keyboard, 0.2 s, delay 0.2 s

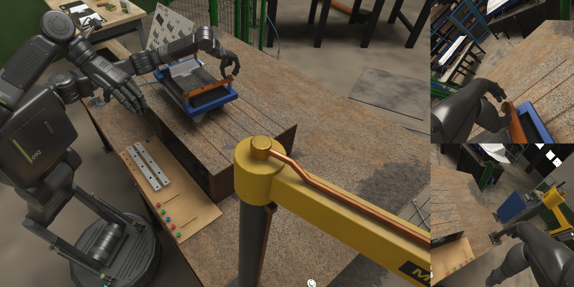R -271 452 595, -1 100 0, 94 0 -33, 96, tips 15 -12 123, 21 106 124, 4 106 125, -13 107 122, -28 104 102. L 28 691 1083, 0 100 0, -85 0 -53, 35, tips 15 -22 124, 23 -72 125, 7 -72 125, -10 -41 66, -22 -39 59. Base. Camera 1090, -4 73 69, 100 5 0

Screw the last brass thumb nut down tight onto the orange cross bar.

-
